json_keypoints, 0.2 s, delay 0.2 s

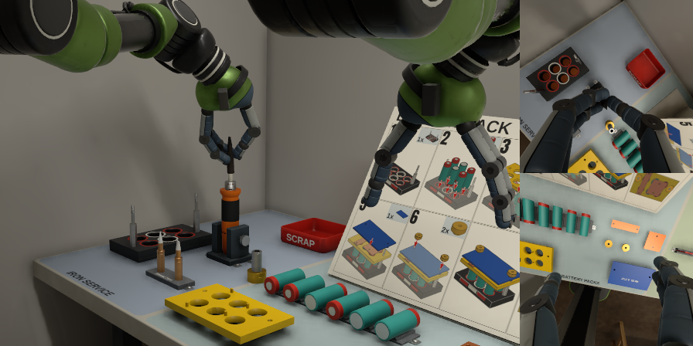R 518 22 1002, 4 2 -100, 44 -90 0, 126, tips 0 -75 146, 12 74 147, -12 74 147. L 546 489 989, 29 26 -92, 82 -57 10, 0, tips 0 8 145, 12 -5 146, -12 -11 147. Base. Camera -47 -471 1178, 55 81 -20, 83 -56 1
{"right": {"points": [513.2, 19.5, 1122.3, 485.9, 87.4, 1002.4, 550.6, -43.6, 1002.5], "thumb": [0.0, -74.8, 145.6], "index": [11.5, 73.6, 146.7], "middle": [-11.5, 73.6, 146.7]}, "left": {"points": [511.0, 457.4, 1099.2, 554.4, 483.3, 989.9, 538.1, 494.6, 987.9], "thumb": [0.0, 8.4, 144.9], "index": [11.5, -4.7, 145.6], "middle": [-11.5, -11.4, 147.0]}, "base": [0.0, 0.0, 0.000]}

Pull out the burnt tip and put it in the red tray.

{"right": {"points": [513.2, 19.5, 1122.3, 486.1, 87.6, 1002.4, 550.8, -43.5, 1002.4]}, "left": {"points": [510.3, 457.6, 1101.8, 554.2, 483.5, 992.7, 537.4, 495.2, 990.7], "thumb": [0.0, 10.4, 144.9], "index": [11.5, -6.1, 146.0], "middle": [-11.5, -13.6, 147.1]}, "base": [-0.2, 0.0, 0.000]}
